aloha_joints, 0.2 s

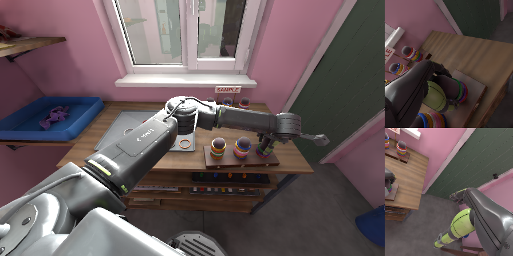R joints 116 69 -72 97 87 -98 26, 451 -385 354, 0 0 -100, 100 0 0, 96, tips 15 -12 123, 21 106 124, 4 106 125, -13 107 122, -28 104 102. L joints 89 -5 -94 71 -126 76 -102, 549 -130 70, -1 0 -100, -100 7 1, 53, tips 14 -11 124, 21 -79 125, 5 -79 125, -12 -73 121, -28 -90 109. Torso joints 318. Base. Head 23 43. Camera 99 29 512, 67 29 -68, 39 -92 0
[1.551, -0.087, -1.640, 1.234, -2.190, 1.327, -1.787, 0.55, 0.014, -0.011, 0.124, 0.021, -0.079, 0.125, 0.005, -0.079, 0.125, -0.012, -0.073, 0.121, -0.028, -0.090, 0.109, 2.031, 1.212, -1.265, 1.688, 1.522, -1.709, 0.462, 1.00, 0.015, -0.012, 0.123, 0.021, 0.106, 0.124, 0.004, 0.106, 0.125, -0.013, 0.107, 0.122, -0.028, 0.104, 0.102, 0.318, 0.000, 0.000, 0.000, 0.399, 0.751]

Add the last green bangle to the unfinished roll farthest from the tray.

[1.528, -0.089, -1.660, 1.230, -2.212, 1.306, -1.771, 0.39, 0.014, -0.023, 0.123, 0.021, -0.072, 0.125, 0.004, -0.075, 0.124, -0.012, -0.073, 0.121, -0.027, -0.090, 0.109, 2.031, 1.212, -1.265, 1.689, 1.522, -1.709, 0.462, 1.00, 0.015, -0.012, 0.123, 0.021, 0.106, 0.124, 0.004, 0.106, 0.125, -0.013, 0.107, 0.122, -0.028, 0.104, 0.102, 0.318, 0.000, 0.000, 0.000, 0.399, 0.751]
